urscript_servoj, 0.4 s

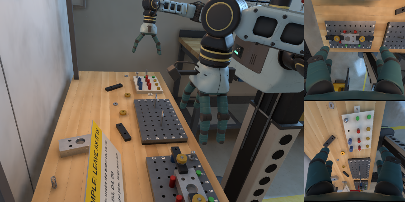R joints 54 88 -47 111 -80 90 29, 408 -381 196, 5 18 -98, -99 11 -3, 112, tips 19 -66 131, 19 66 131, -19 66 131, -19 -66 131. L joints 134 71 -120 118 -73 94 -47, 402 299 251, 0 0 -100, 0 -100 0, 112, tips 19 66 131, 19 -66 131, -19 -66 131, -19 66 131. Torso joints 738. Base. Camera 605 666 516, -20 -84 -50, -98 18 9
servoj([0.9471, 1.5408, -0.8211, 1.9410, -1.4005, 1.5744, 0.5095]) # right
rq_move(0) # right
set_thumb([0.019, -0.066, 0.131]) # right
set_index([0.019, 0.066, 0.131]) # right
set_middle([-0.019, 0.066, 0.131]) # right
set_ring([-0.019, -0.066, 0.131]) # right
servoj([2.3311, 1.2433, -2.1027, 2.0517, -1.2794, 1.6407, -0.8146]) # left
rq_move(0) # left
set_thumb([0.019, 0.066, 0.131]) # left
set_index([0.019, -0.066, 0.131]) # left
set_middle([-0.019, -0.066, 0.131]) # left
set_ring([-0.019, 0.066, 0.131]) # left
set_torso([0.738])
set_base([0.000, 0.000, 0.0000])

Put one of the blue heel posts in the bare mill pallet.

servoj([1.3419, 1.3200, -1.2673, 1.8853, -1.5848, 1.6519, 0.0145]) # right
servoj([2.3317, 1.2454, -2.1024, 2.0547, -1.2795, 1.6416, -0.8132]) # left
set_base([0.000, 0.000, 0.0001])
